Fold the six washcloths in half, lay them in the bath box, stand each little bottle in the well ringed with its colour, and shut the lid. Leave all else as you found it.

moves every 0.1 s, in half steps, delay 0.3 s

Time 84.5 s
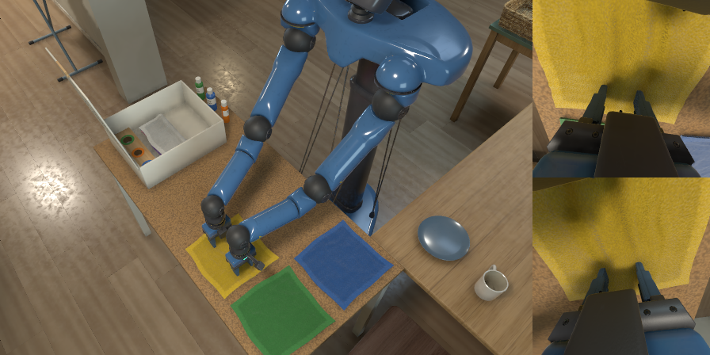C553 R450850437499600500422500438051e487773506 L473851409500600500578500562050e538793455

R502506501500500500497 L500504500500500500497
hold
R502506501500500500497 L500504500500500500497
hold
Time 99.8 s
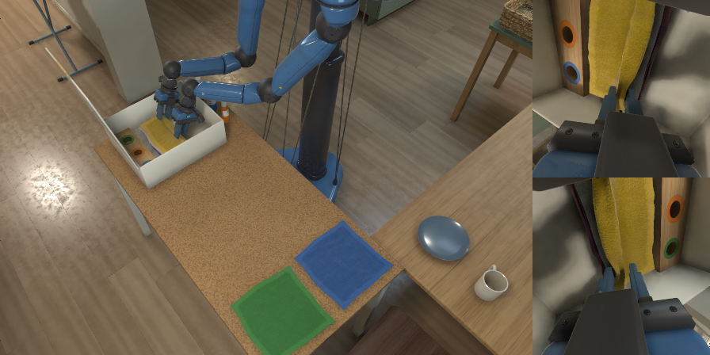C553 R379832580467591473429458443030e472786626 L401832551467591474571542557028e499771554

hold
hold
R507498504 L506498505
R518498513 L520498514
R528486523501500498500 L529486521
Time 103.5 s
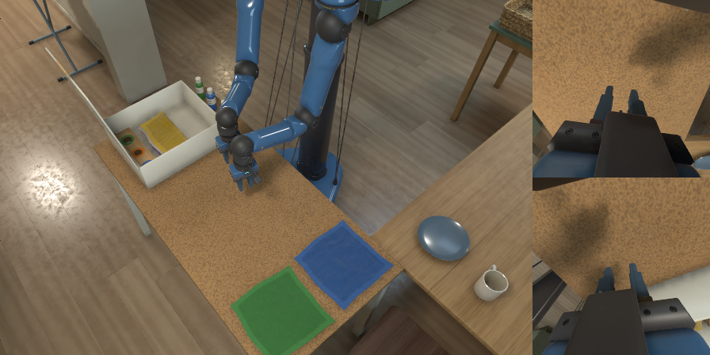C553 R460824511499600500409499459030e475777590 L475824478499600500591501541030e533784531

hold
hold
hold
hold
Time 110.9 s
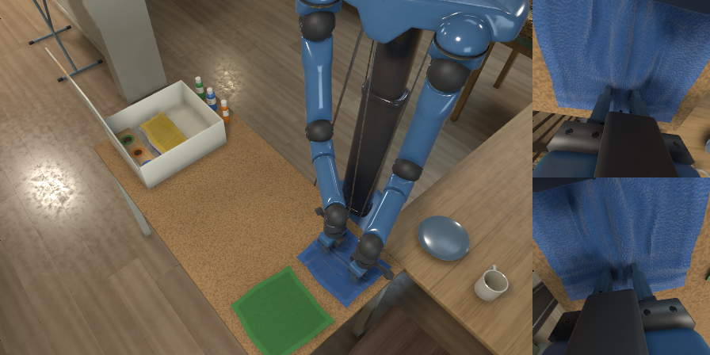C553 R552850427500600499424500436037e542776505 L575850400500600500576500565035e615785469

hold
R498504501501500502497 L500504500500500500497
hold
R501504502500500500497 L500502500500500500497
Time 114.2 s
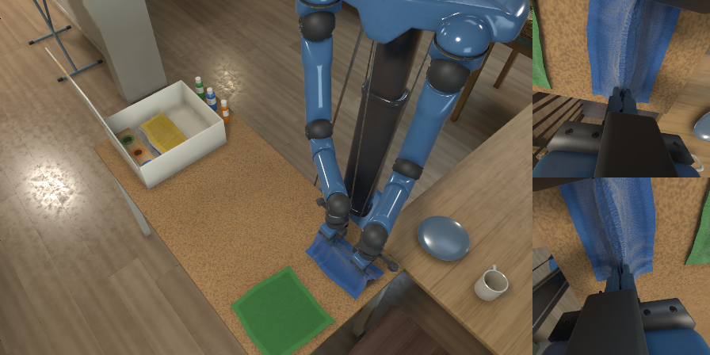C553 R551836427499600498424498435007e542777508 L575836400499600499576502565007e615785470

R439430485486496514500 L444432489486494514500
R428438486488494515500 L436438490488494515500
R426444487488494515500 L431442491488494515500
R423448489487494513500 L429448495487494513500
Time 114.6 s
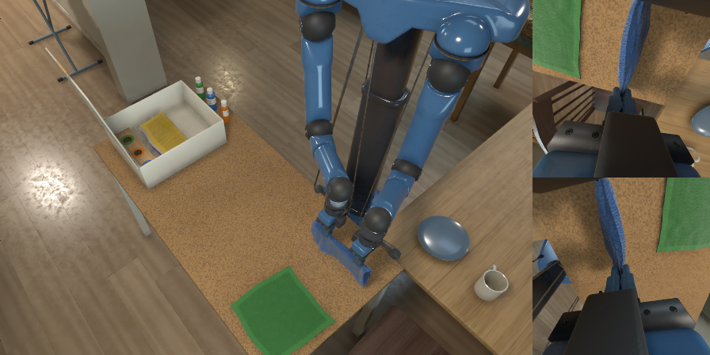C553 R546817426491599491426487434007e542777508 L569817399491599491574512566007e614785468

R419452494489494512500 L427452499488494511500
R418454500491494511500 L426454504490494509500
R417458503491494508500 L423458508491494508500
R417462505493494507500 L420462510493494507500
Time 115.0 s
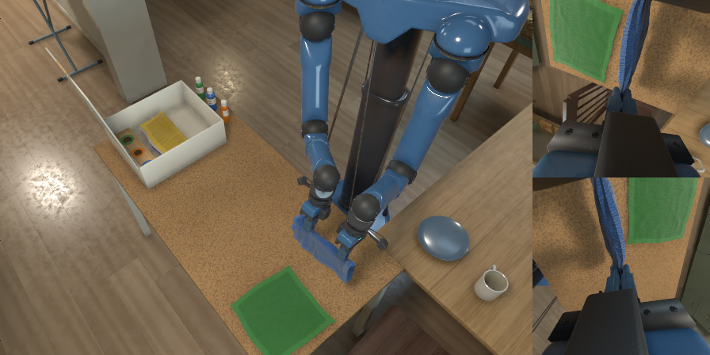C553 R527803423481596480431473433007e538778508 L552803397481596481569527567007e609783465

R415464506493496507500 L419464511493494507500
R414468512493496507500 L419468516493494507500
R415472516494494509500 L420474520493494507500
R414478522492494510500 L420478528493494507500
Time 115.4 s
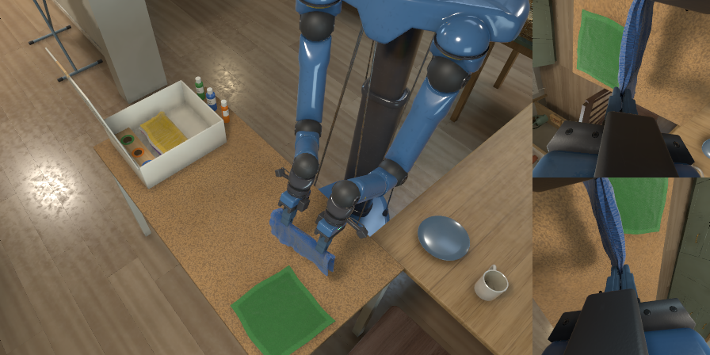C553 R509794424477594474436465432007e532778508 L535794399477594474564535568007e600780462

R414482526493494507500 L420482532493494507500
R416486533494494506500 L422486538494496506500
R417492534 L423490543496496505500
R416494537498496501500 L423492542497494502500
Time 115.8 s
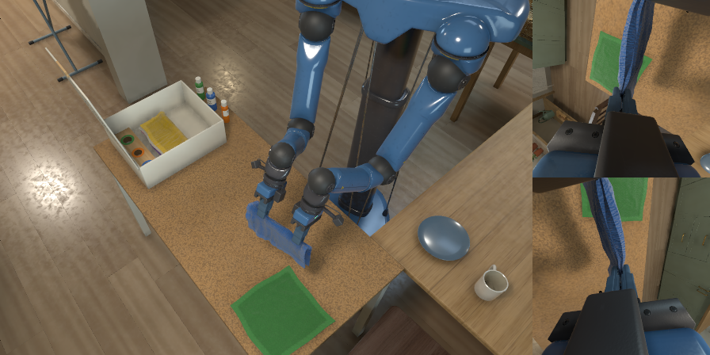C553 R489788427473591468441458431007e526778510 L517788404474591468559541569007e590776461

R418494539498494501500 L423494543498494501500
R419494540498496504500 L424494544
R419494540498496504500 L425494546499496503500
R420494542 L425494546497496502500
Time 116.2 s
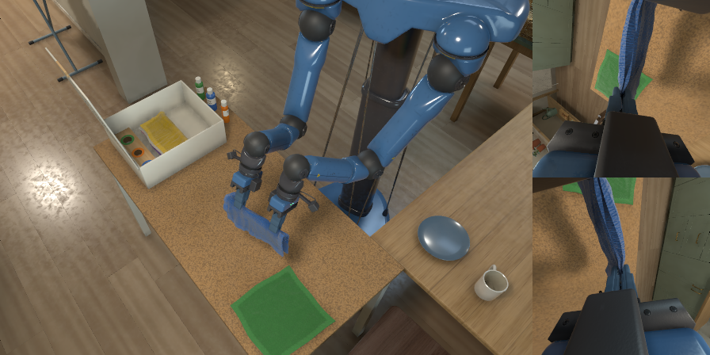C553 R471786435473590465444456430007e519778514 L499786413473590465556544570007e580772464

R424496544499496503500 L425496546497496502500
R430498540498496504500 L433498543499496503500
R440498536 L444498538499496503500
R454498528498498501500 L456498527
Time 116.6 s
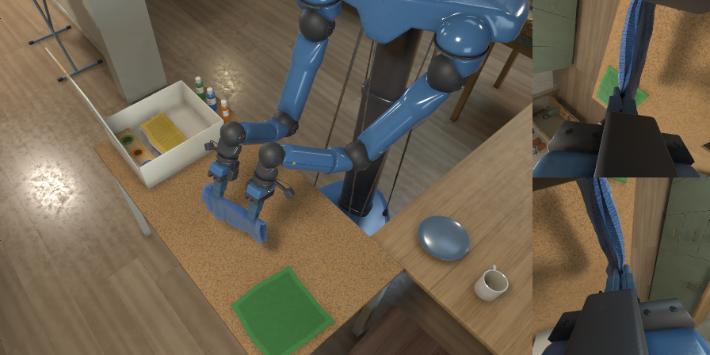C553 R455785443473589463447454429007e512778517 L484785422473589463554546571007e569765467

R468498521 L470498520498498501500
R485498510501498502500 L485498510
L497500502
hold
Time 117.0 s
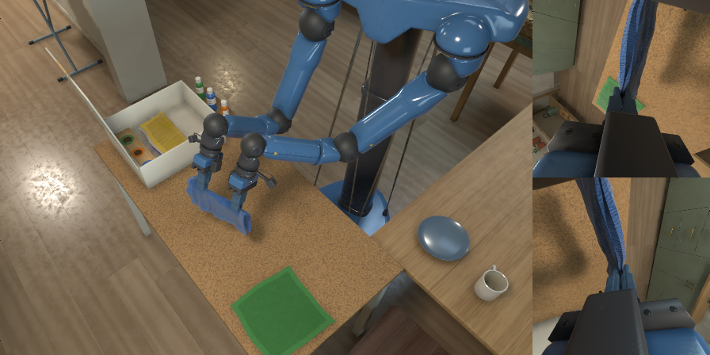C553 R440785452473588461449453428007e506777520 L470785431473588462551547572007e560758471

hold
hold
hold
hold
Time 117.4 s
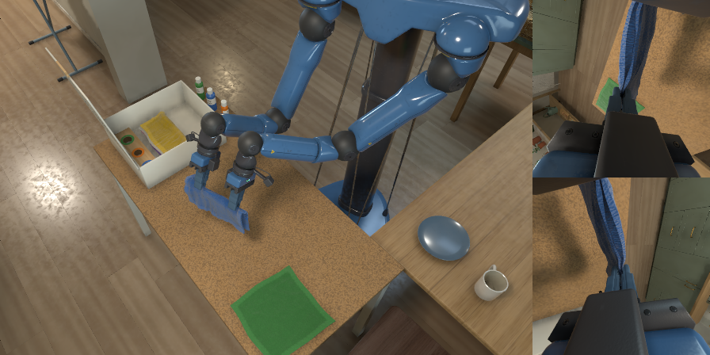C553 R439785452473588462449453428007e505776520 L469785432473588461551547572007e559756472

B500498499
B499493497
B499485493
B498478490
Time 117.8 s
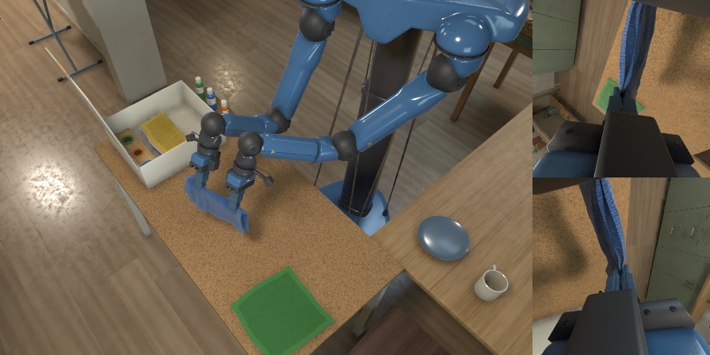C553 R439785452473588462449453428007e505776520 L469785432473588461551547572007e559757472

B497472487
B497467485
B497461482
B496457480
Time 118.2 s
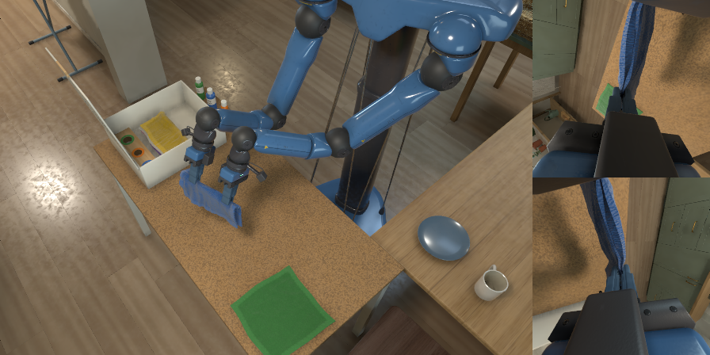C553 R433785460472588463448453429007e501776525 L461785439472588462552547571007e553757476

B495454479
B495451477
B494449476
R498500504497500500500 B494447475
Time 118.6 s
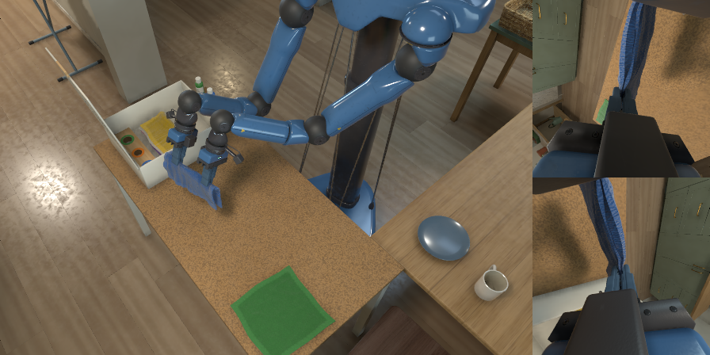C553 R415785482470588464444453432007e487776541 L442785459470588464556547568007e538757489

B494447475
B495447476
B495449476
B495451477
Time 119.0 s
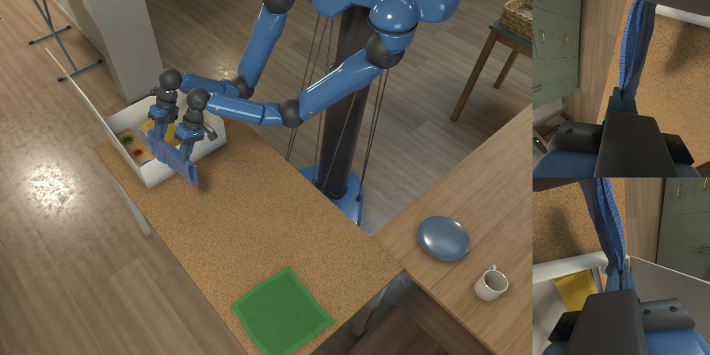C553 R394785511467588466439453437007e471777564 L419785486467588466561547564007e517757509

B495455479
B496458481
B497463482
B497468485
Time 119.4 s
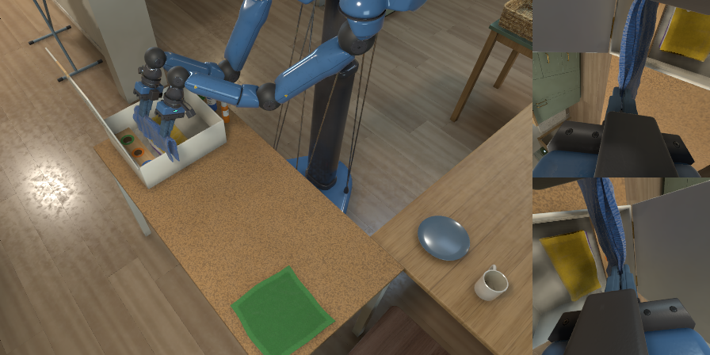C553 R375785541465588468434453441007e457777589 L399785514465588468566547559007e499757530

B497474488
B498480491
B499487493
B500494497
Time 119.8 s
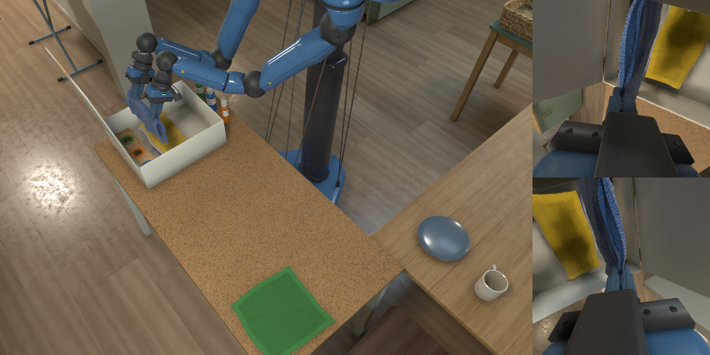C553 R364785563463588470432453445007e447777607 L386785534464588470568547556007e486757546

hold
hold
hold
hold
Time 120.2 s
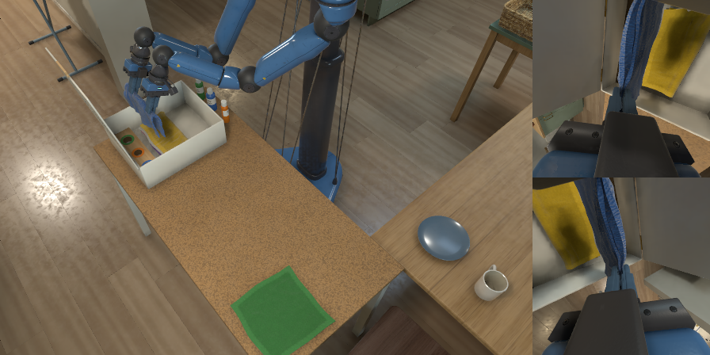C553 R361785569463588470431452446007e444777615 L383785541463588471569547554007e481757552

hold
hold
hold
R501498498
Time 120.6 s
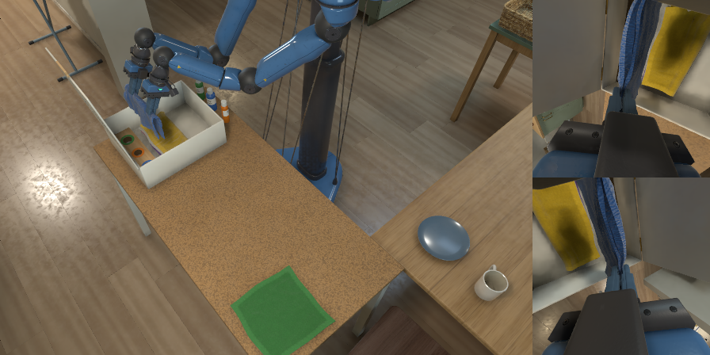C553 R361785568463588471431453446007e444777614 L383785540463588471569547555007e481757552

hold
hold
hold
hold
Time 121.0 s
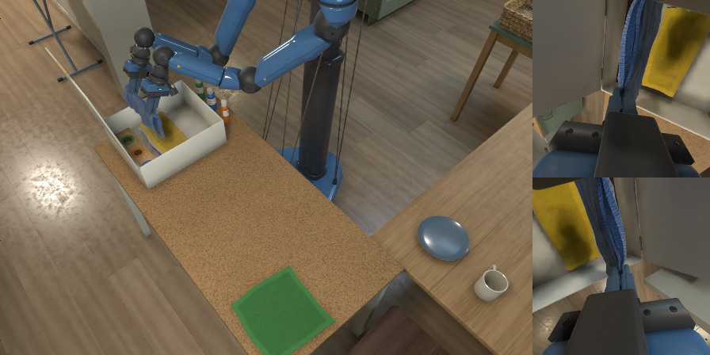C553 R361785569463588471431453446007e444777614 L383785540463588471569547555007e481757552

hold
hold
hold
R498502490501500498500 L499502492501500498500
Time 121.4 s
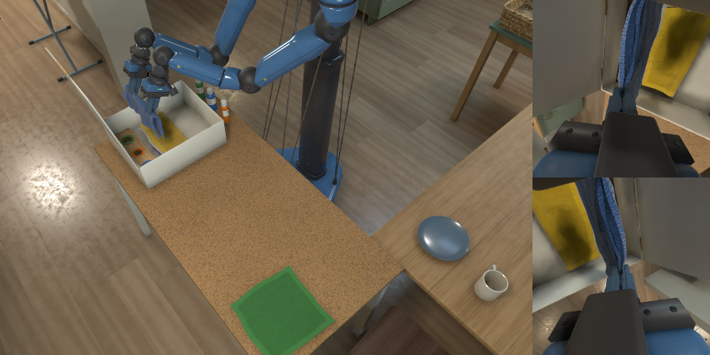C553 R361785569463588471431452446007e444777614 L383785540463588471569547555007e481757552

R495508481503500497500 L497506482
R493518477504500495500 L493518477503500497500
R492530478504500495500 L494532479505500494500
R494544485504500495500 L496546486
R498554496 L498554496503502497500
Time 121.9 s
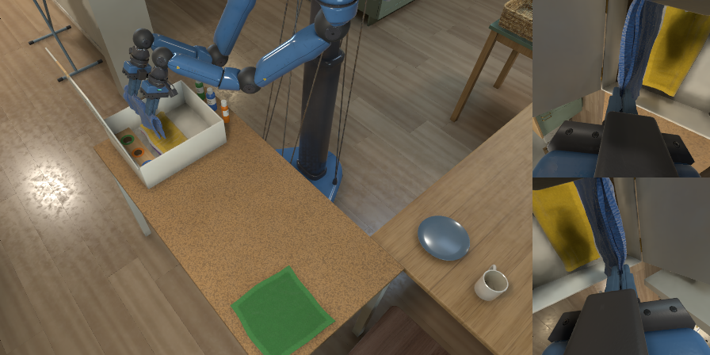C553 R361786567464589471430454445007e443776613 L383786538464589471569546555007e481756551

R500554500501500498500 L502554501503502497500
R500546503501502498500 L502546501
R502536501501502498500 L502536501501500498500
R502528501 L502526501
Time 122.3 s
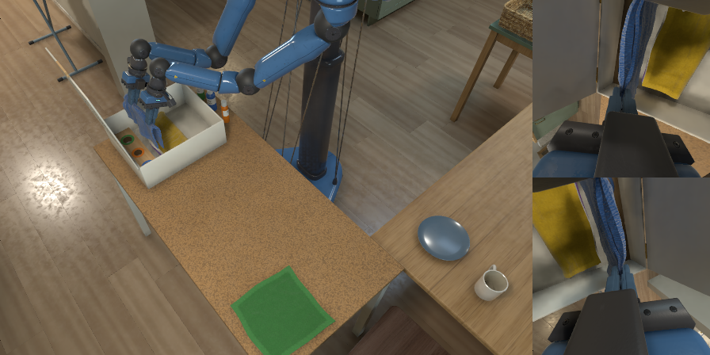C553 R359795563467591474429458443007e443776612 L381795535467591474571542556007e480755549

R502520501 L502520501
R503516503 L505518504
R508520506 L508520506
R511526509 L511524509
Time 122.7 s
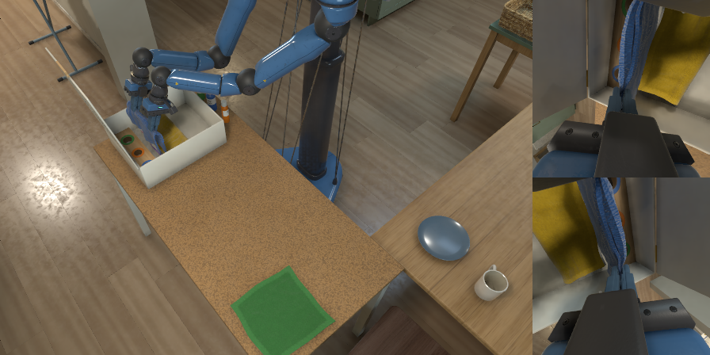C553 R359804563468591475429459443007e445777613 L382804535468591475571541557007e480756549

R516528513 L516528513
R522528518 L520530516
R523526519 L525528517
R525526520501500498500 L526526519
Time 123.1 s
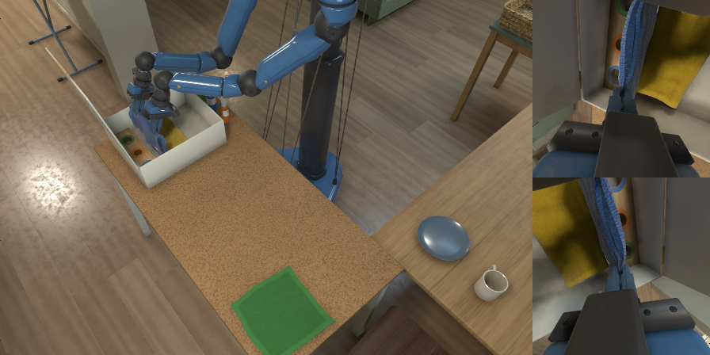C553 R360809565467591475429459443007e448778614 L383809537468591475571541557007e482758549

R526526521 L526526521
R526526521500500500500 L526526521
R526526519 L525526520
R526526519499500502500 L525524520497500500500
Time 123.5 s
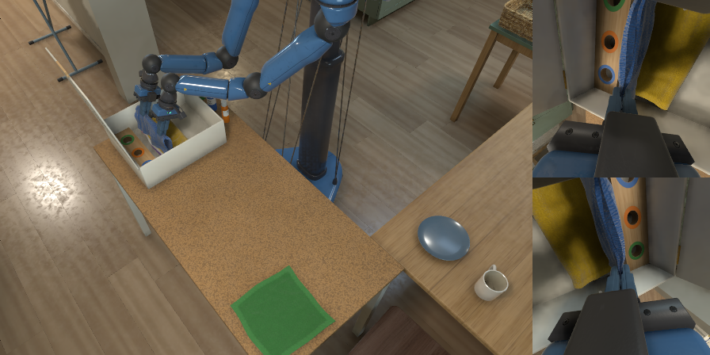C553 R365815569468591475429459443007e454781618 L388815540468591475571541557007e487763551

R526526521 L528526520
R526524521 L526524519
R525520517 L523522519
R521520515 L520518516
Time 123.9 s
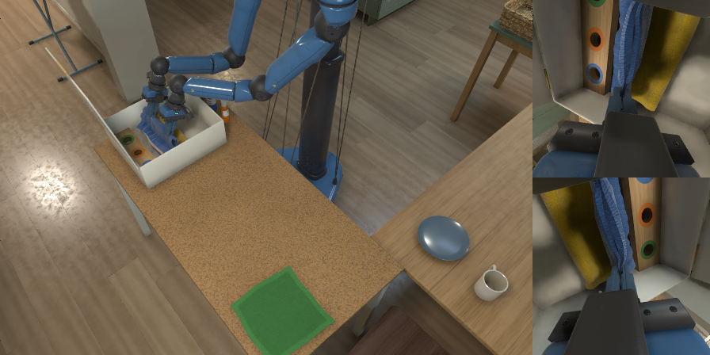C553 R371821573467591474429458443007e461784622 L394821545467591474571542557007e492767553

R516516513 L517514511
R511510509 L512512507
R506504505 L506506505500502500500
hold
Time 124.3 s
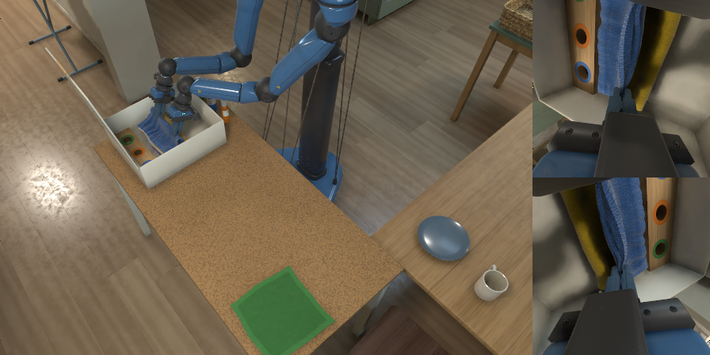C553 R376825577467591474429458443007e468786625 L398826549467591474571542557007e497771554

hold
hold
R500500500499500502523 L500500500500500500523
hold
